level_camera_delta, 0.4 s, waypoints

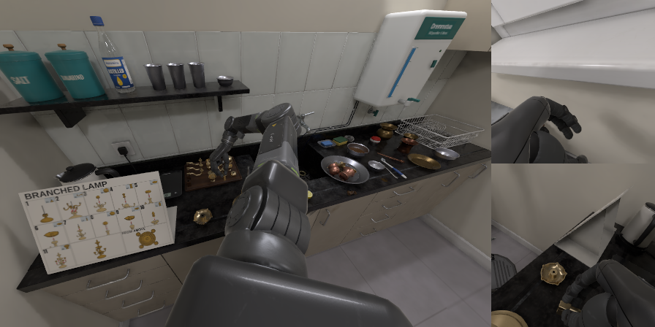R -105 502 568, 17 94 -29, -88 1 -47, 4, tips 15 37 124, 24 56 126, 7 56 125, -10 42 56, -22 42 51. L -418 410 -656, -24 96 13, 48 0 88, 30, tips 14 -24 124, 24 -69 126, 6 -69 126, -10 -40 66, -22 -39 59. Base. Head -77 38. Camera 666, 0 62 79, 100 0 0

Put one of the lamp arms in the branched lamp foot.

R558484475500441500496t503525489i497486494m499488494r500500500l500500500 L500500500500500500501t500501500r500500500l500500500 B500500500 E501500
